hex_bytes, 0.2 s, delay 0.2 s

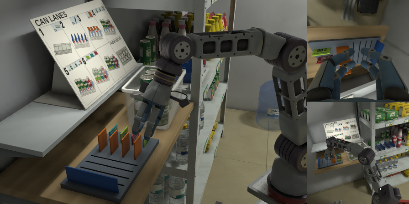R -33 474 785, -37 90 -22, -23 -32 -92, 14, tips 18 -15 146, 18 15 147, -18 15 146, -18 -14 147. Base. Camera 600, 0 44 90, 100 1 0

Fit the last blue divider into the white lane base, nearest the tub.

7209E99A88357E0803E40800800800800800800800800800800800800800800800
